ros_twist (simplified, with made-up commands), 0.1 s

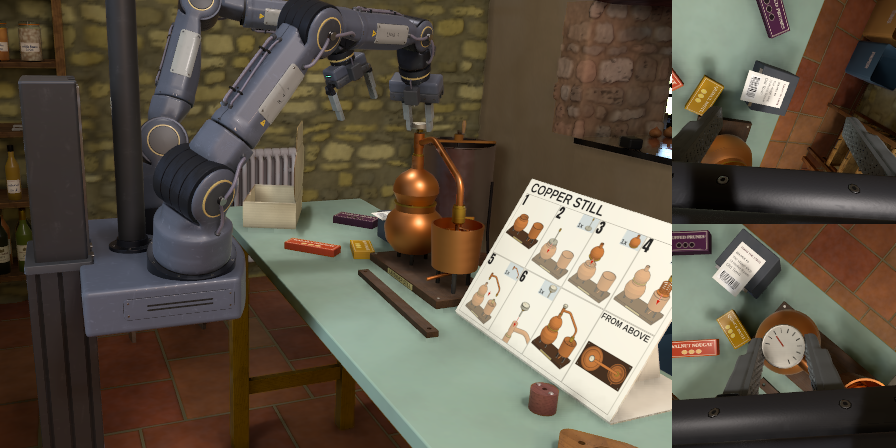R 621 48 348, 32 31 -90, 71 -71 0, 36. L 571 295 368, 41 13 -90, 86 27 43, 110. Base. Camera -143 -1334 546, 36 89 -27, 93 -37 3

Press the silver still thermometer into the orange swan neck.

right_twist: {linear: {x: 0.003, y: -0.001, z: -0.043}, angular: {x: 0.00, y: 0.00, z: 0.00}}
right_gripper: {position: 0.001}
left_twist: {linear: {x: 0.000, y: 0.000, z: 0.000}, angular: {x: 0.00, y: 0.00, z: 0.00}}
left_gripper: {position: 0.110}
cmd_vel: {linear: {x: 0.000, y: 0.000}, angular: {z: 0.00}}
